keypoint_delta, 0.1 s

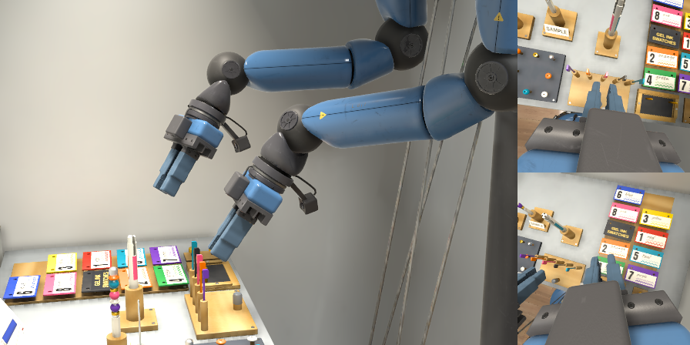R -159 355 1324, -47 81 -35, -59 0 80, 14. L -61 418 1182, -56 82 -12, -21 0 98, 14. Base. Camera 531, 0 24 97, 100 0 0

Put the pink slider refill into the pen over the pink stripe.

R500500500 L500508500500501500500501500 B500500500
